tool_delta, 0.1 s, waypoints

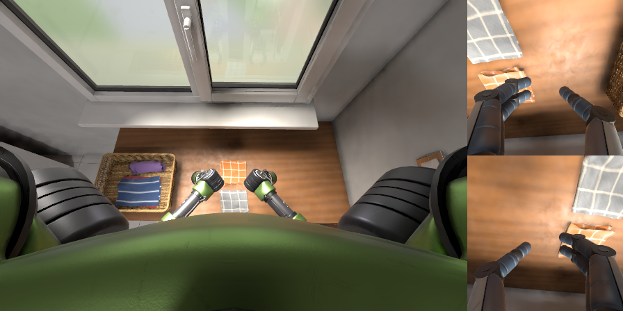R 155 920 212, -1 99 15, -97 2 -22, 44, tips 0 -31 145, 12 30 146, -12 30 147. L -149 920 211, 2 99 14, -97 -1 23, 44, tips 0 31 146, 12 -30 146, -12 -30 147. Base. Head 0 69. Camera 1071, 0 93 36, 100 0 0

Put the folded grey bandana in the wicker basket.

R507511507496502472499t500500500i500500500m500500500 L506489507502503528501t500500500i500500500m500500500 B500499500 E497499
